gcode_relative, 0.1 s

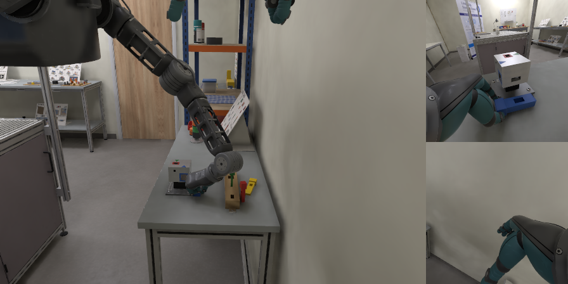R 438 -411 588, 0 0 -100, 100 0 0, 96, tips 15 -12 123, 21 106 124, 4 106 125, -13 107 122. L 357 167 22, -2 46 -89, 100 3 -1, 12, tips 15 -30 124, 16 -70 126, 6 -44 67, -10 -40 59. Base. Camera 432 -763 557, -2 94 -34, 100 3 1

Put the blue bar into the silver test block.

T2 G91 G1 X0.8 Y-0.8 Z3.1 A0.0 B-0.4 C0.0 S0.0
